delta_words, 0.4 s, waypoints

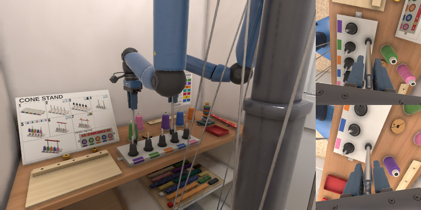R 80 205 885, 0 100 0, -90 0 44, 23. L -118 203 760, 0 100 0, -51 0 86, 22. Base. Camera 424, 0 25 97, 100 0 0

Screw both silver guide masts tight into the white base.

R right 0 ccw 51 L right 0 ccw 51 B500500500
